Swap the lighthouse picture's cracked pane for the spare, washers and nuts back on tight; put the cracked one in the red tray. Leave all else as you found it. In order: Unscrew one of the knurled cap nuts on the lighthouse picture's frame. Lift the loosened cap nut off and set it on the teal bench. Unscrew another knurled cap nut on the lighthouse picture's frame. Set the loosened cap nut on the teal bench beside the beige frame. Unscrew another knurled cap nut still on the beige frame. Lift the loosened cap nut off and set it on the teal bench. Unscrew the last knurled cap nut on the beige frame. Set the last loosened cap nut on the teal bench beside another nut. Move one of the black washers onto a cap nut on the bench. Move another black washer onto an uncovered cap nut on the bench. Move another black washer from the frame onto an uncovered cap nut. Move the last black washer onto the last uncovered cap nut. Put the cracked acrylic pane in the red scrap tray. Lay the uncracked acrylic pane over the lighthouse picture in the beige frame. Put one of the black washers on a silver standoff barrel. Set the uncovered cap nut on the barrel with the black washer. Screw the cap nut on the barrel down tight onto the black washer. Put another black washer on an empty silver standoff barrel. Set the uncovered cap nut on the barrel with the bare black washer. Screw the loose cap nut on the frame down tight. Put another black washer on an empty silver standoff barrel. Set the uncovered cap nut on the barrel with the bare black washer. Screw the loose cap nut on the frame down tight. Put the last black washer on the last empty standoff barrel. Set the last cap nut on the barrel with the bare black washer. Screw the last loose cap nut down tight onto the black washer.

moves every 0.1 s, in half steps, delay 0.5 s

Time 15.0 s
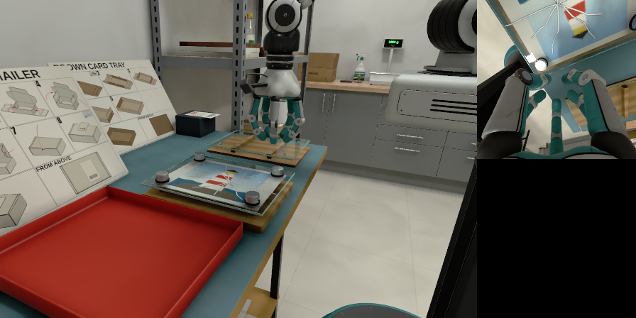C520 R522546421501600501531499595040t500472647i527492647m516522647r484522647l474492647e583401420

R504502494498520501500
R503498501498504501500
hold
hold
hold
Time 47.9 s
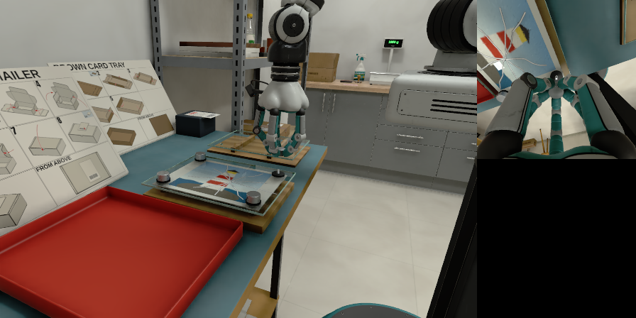C520 R524551412500600500598500481021t500481645i517494646m511514646r489515646l482494645e579403416

R511506564500602500500
R511506564502604499500
R510506560502602499500
R509508558503602501500
R509516549501604502500
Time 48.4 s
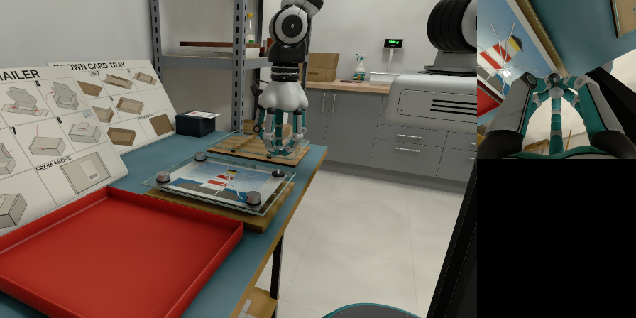C520 R525552415500600499591500459021t500481645i517495645m510514646r489515646l482493645e579403417

R507522537500604500500
R506530521502604499500
R504538512502604499500
R503542505500604500500
R504542503501602502500
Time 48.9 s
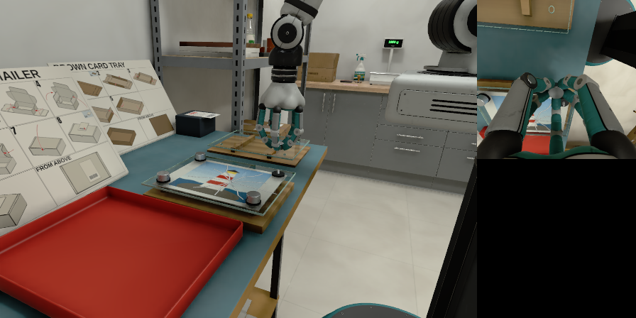C520 R527554432500600500516500401021t500481645i517495645m510514646r489515646l482493645e578403424

R503536501501592502500
R502526499500580500500i491503495m494492495r507492495
R503522501500574500500
R503522501500570500500
R503520501500556500500
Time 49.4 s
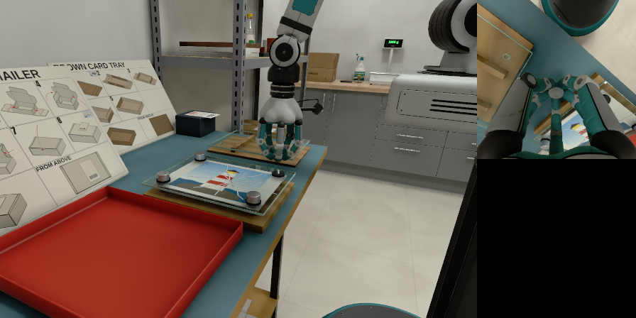C520 R527564436500600500426500433021t500481645i517495645m510514646r489515646l482493645e570408428

R503516501501538502500
R503508501499520503500
hold
R503498501500500500500
hold
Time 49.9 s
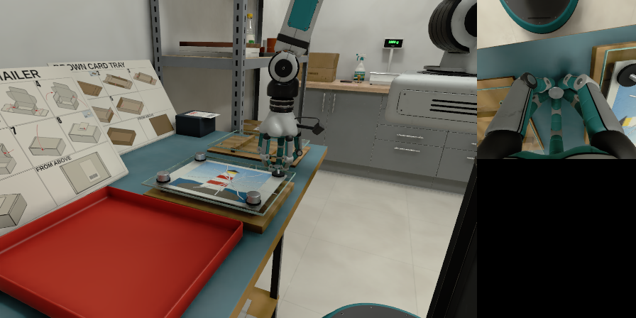C520 R527572436501600500400501499021t500481645i517494646m511514646r489515646l482493645e563414429

hold
R502498499500502500500t500504498i493502497m495494497r505494496l508504496
Rt500501499i498501499m498498499r502498499l503501499
R503498501t500499500i501500500m500501500r500501500l499500500
hold
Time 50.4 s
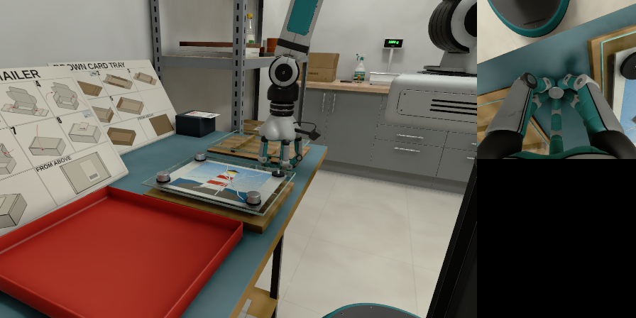C520 R527574436500600500401500512021t500481645i517494646m511514646r489515646l482493645e561415430

Rt500499500m500500499r499500500l499500500
Rt500499500i501500500m501500500r499500500
Rt500497500i503499500m502502500r498502500l497499500
R503494501500504500500t500494501i508497500m505507500r496506500l493498500
R503486501500512500500i507498500
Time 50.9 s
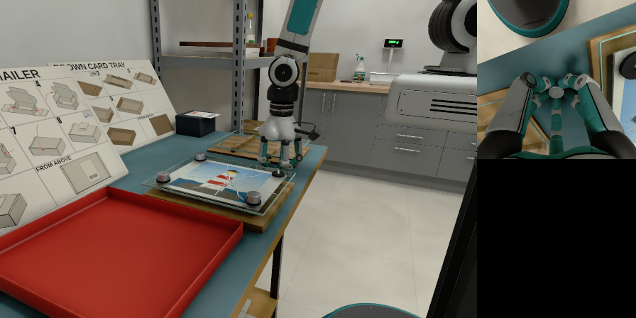C520 R527574436500600500401500512024t500480646i518494646m511516647r488516646l481493646e561415430

R503478501500532500500t500496500
R503468501500566500500t500498500
R502454499500592500500
R503436501500600500500
R498428501500602500500t500499500
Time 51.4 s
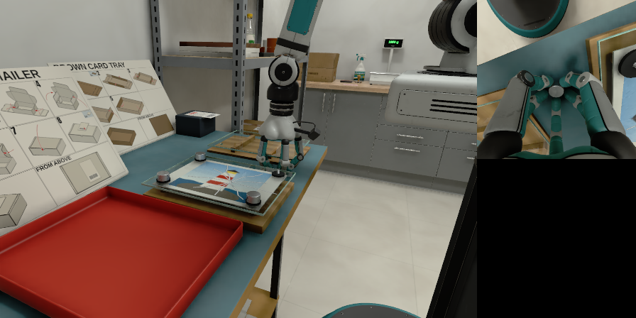C520 R527573436500600500401500515033t500475646i523492646m514519646r485519646l477492646e561415430

R485432501500602500500
R463448498500600500500
R434472497500598500500
R411488497500598500500
R403496497500598500500
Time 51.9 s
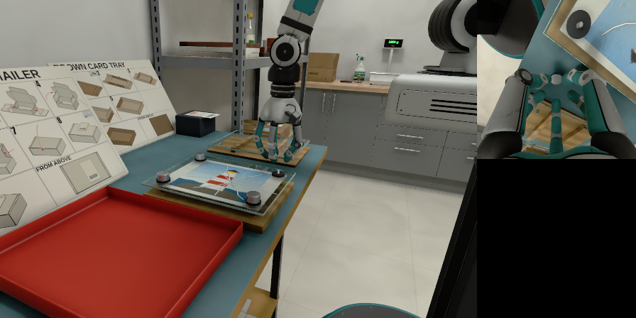C520 R527561436500600500436500577040t500473646i526492646m517523646r483522646l474491646e570408428

R403498497500596500500
R403498497501596502500
R400498496501598502500
R398498497499598503500
R405498498499592503500
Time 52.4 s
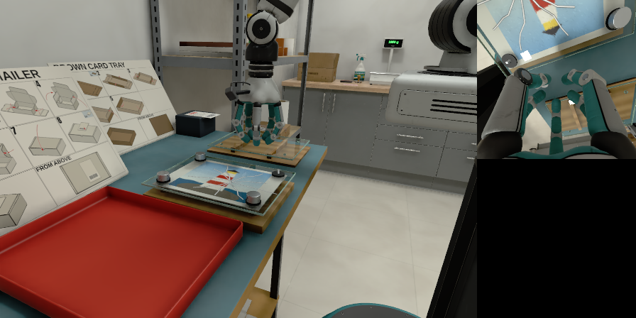C520 R511552435501600500525500597040t500472646i526492646m517523646r483522646l473491646e572406426

R443498497501558502500
R482498500501522502500
hold
hold
hold
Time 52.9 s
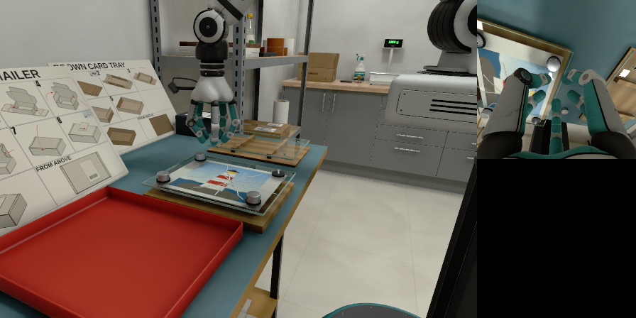C520 R482552434501600500592499539040t500472646i526492646m517523646r483522646l473491646e557418426

hold
R502526499
R502552499
R502552499
R502536499t500501500i499500500m499499500r501499500
R503516501t500504500i496501500m497497500r503497500l503502500
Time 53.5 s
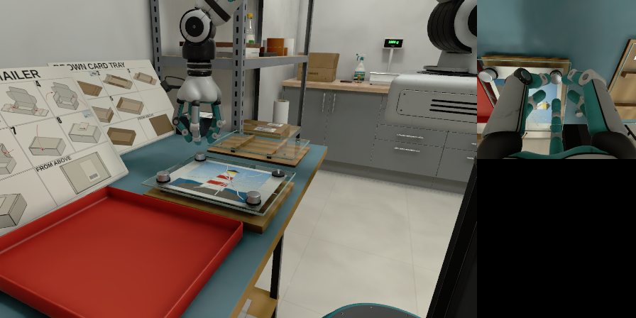C520 R477552434500600500598500522040t500472646i526492646m517523646r483522646l473491646e554421426

R504504500500498500500
Rt500504500i496501500m497497500r503496500l503501500
Rt500504500i496501500m498496500r503496500l504501500
Rt500504500i496501500m498496500r503496500
Rt500504500i496501500m498496500r503496500l504501500
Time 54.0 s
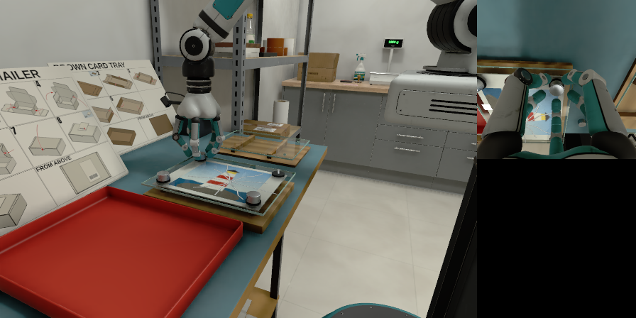C520 R477562434500600500598500522040t500472646i526492646m517523646r483522646l473491646e549427426

Rt500504500i496502500m497496500r503496500l504501500
Rt500499500i500501500m497496500r503496500l504501500
R503498501500492500500t500499500i501500500m498498500r500500499l504501501
R503498501500456500500m500500499r500500499l504502500
R502498499498418501500l505502500
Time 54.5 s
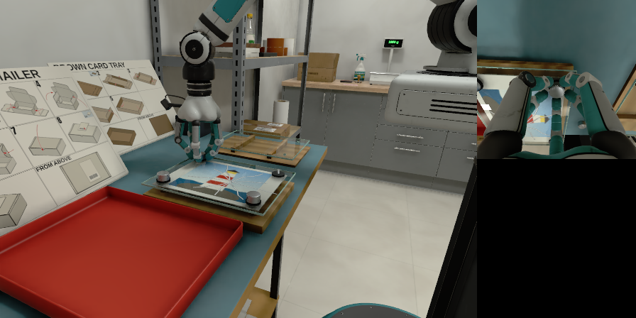C520 R477563434501600500597499523027t500478646i520493646m513518646r488517647l478493646e548427426

R502498499498400501500t500503498i495501498m497495497r504495498l504502497
R503496501500396500500t500507497i489503495m493489495r507491495l509504494
R503496501501396502500t500511495i484505492m490484491r510487492l514506491
R502496499500396500500i484505491r510488491
R502496499500396500500m491485491r511489492l514505492
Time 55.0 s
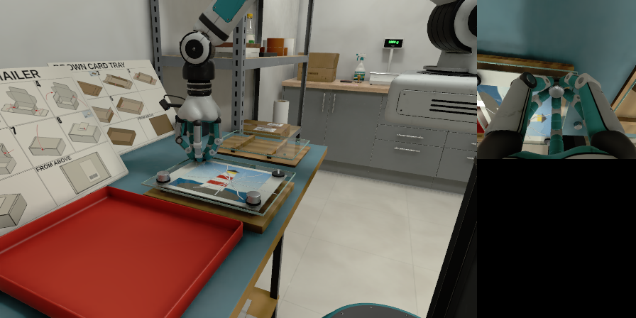C520 R477563434501600500593499537024t500479647i520494647m511516647r489515647l482494647e548427426

R502496499498396501500i484503492
R504496500498398501500m492484491r512489491
R504496500500398500500i485503492
R504496498500396500500
R504496498500396500500
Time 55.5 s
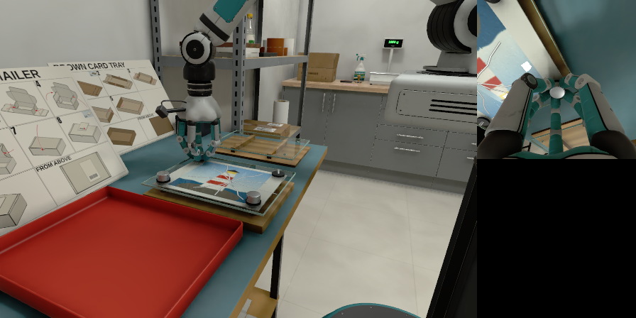C520 R477563434500600500523499597019t500482645i519495646m509516647r489512646l485494646e548427426

R504496500500396500500
R504496500499396498500
R504496500499396498500
R504496500500396500500
R505496502500396500500
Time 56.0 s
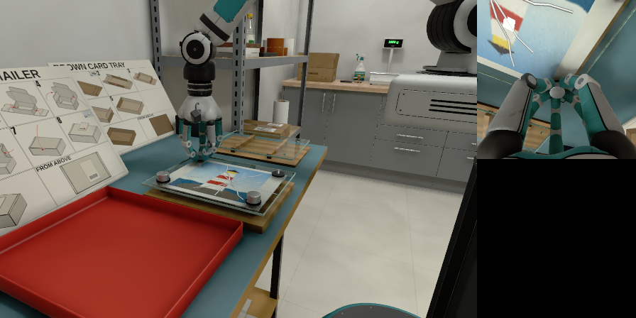C520 R477563434500600500432500573019t500482645i519495646m509516647r489512646l485494646e549427426

R505496502500396500500r513490491l513505492
R504496500500398500500
R503496501500398500500
R503496501500396500500
R504496503500396500500
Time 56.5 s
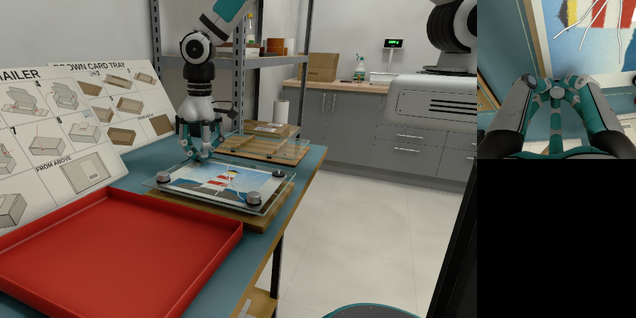C520 R477563434500600500401500483019t500482646i519495646m509516647r489512646l485494646e549427426

R504496503500396500500
R504494503501396502500
R503494501501396502500
R501496502500396500500
R501496502500396500500
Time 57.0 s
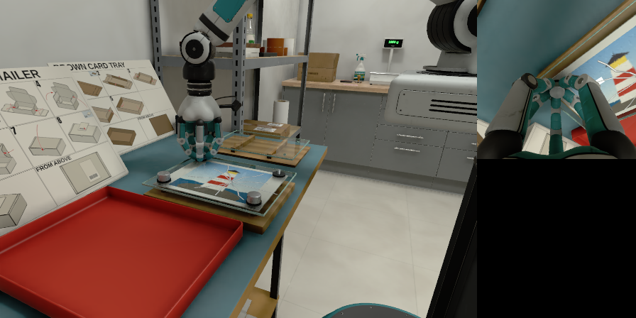C520 R477563434500600499459500409019t500482646i519494646m509515647r489512646l485495646e548427426

R501494502501396502500
R501494502501418502500t500504498i491502496m495491495r507494496l507502496
R499496503501460502500t500501500i499500500m499499500r501499500l501500500
Rt500499500i501500500m501500500r500501500l499500500
Rm501500500
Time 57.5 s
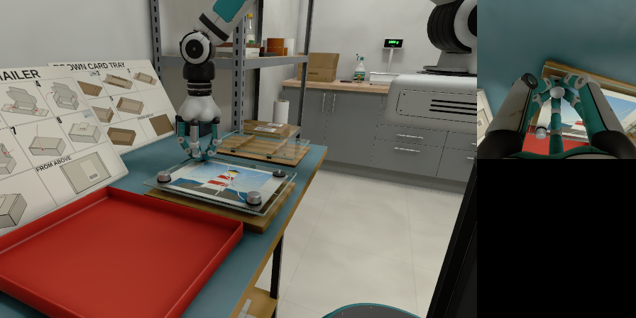C520 R477563434501600500553499415019t500482646i519494646m510516647r489513646l485495646e548427426

R501496502498522501500t500499499i501499499r500500499l500500499
R503498501498564501500t500498500m501499499r500500499l499499500
R503498501500594500500t500495500i504498500m502502499r498502499l496498500
R504498500500602500500t500495501m503504498r497505499l493497500
R504498500500604500500m503504498r496506499l494498500
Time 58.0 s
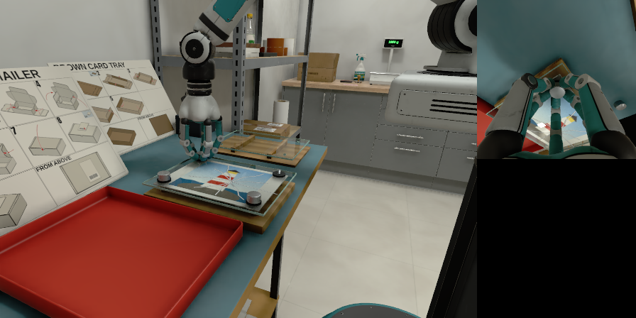C520 R477562434500600500591500458022t500481646i520494647m510518648r488514647l483495647e548427426

R503498501500604500500m502502499r498504500
R503496501500602500500m501500501
R503498501500602500500t500499500
R503498501500604500500r501500501
R503498501500604500500
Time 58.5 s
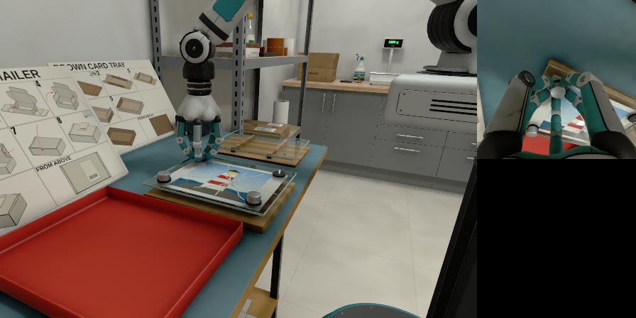C520 R477562434500600500551500414030t500477646i523493646m513519647r486517646l480493646e549427426

R504498500500602500500
R504498500500602500500
R503498501500604500500
R503498501500604500500
R503498501500604500500
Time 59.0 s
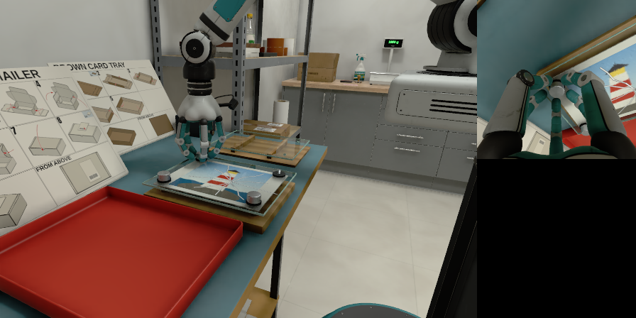C520 R477562434500600500456500410035t500475646i524492647m515521647r484521646l476492646e549427426

R502496499500602500500
R502496499500602500500
R503498501500604500500
R503498501501604502500
R503498501501602502500
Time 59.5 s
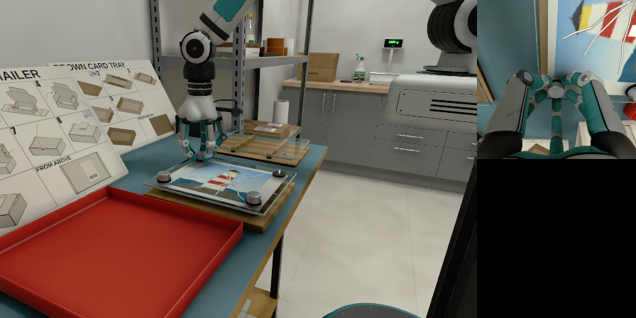C520 R477562434500600500401500486035t500475646i524492647m515521647r485521647l476492646e549427426

R502498499498602501500
R503498501498604501500
R503498501500604500500
R503498501500602500500
R503498501500602500500
